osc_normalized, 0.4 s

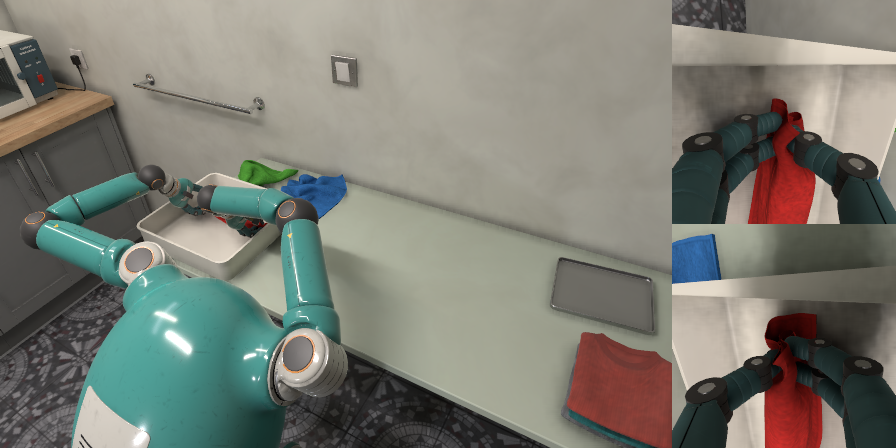R 489 276 38, 62 2 -79, -79 -3 -62, 0, tips 0 -7 145, 12 8 146, -12 11 145. L 481 508 37, 62 3 -79, 79 3 62, 0, tips 0 6 146, 12 -10 146, -12 -9 147. Base. Camera -268 -597 899, 63 48 -61, 57 -82 -6

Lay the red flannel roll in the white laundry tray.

[-0.086, -0.004, -0.041, 0.000, 0.000, 0.000, 1.00, 0.000, 0.000, 0.000, 0.000, 0.000, 0.000, 0.000, 0.000, 0.000, -0.091, -0.003, -0.044, 0.000, 0.000, 0.000, 1.00, 0.000, 0.000, 0.000, 0.000, 0.000, 0.000, 0.000, 0.000, 0.000, 0.000, 0.000, 0.000]
